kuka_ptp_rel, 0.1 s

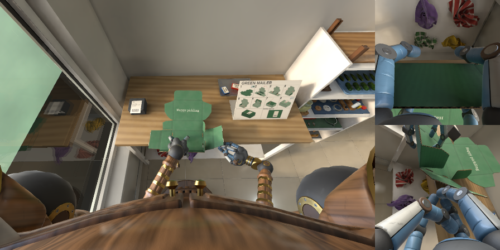R joints -6 -25 30 92 87 -75 -17, 415 -229 896, 54 78 -33, 82 -57 1, 0, tips 0 35 121, 9 2 178, 0 23 179, -10 0 179. L joints -9 -20 -19 107 -20 -63 -16, 457 50 851, 47 -1 -88, -61 72 -34, 100, tips 0 59 178, 59 0 179, 0 -60 179, -60 0 179. Torso joints 610. Base. Head -1 62. Camera 94 -3 1836, 47 -1 -88, -2 -100 0

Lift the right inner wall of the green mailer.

R: PTP_REL {A1 -1.75, A2 0.65, A3 0.89, A4 1.67, A5 -1.93, A6 -2.68, A7 1.76}
R: SET_index({index_x 0.5, index_y -1.2, index_z 1.1})
L: GRIP(84.8)
